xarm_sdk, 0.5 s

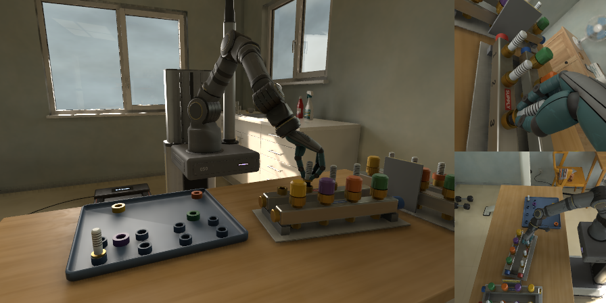R 533 117 106, 0 0 -100, 74 67 0, 6, tips 13 29 104, 21 46 105, 5 50 105. Base. Camera 1050 -328 307, -90 39 -21, 39 92 0
arm.set_servo_cartesian([532.6, 116.9, 106.4, 179.9, 0.0, 131.9])
arm.set_gripper_position(64)
arm.move_thumb(12.9, 29.1, 104.3)
arm.move_index(20.6, 46.1, 105.3)
arm.move_middle(4.9, 49.5, 104.9)
base.move(0.0, 0.0, 0.0)

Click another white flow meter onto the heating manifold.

arm.set_servo_cartesian([531.8, 117.3, 85.4, 179.9, 0.1, 131.9])
arm.set_gripper_position(0)
arm.move_thumb(14.2, 42.8, 99.4)
arm.move_index(18.6, 38.8, 102.4)
arm.move_middle(4.7, 42.6, 101.8)
base.move(0.1, 0.0, 0.0)
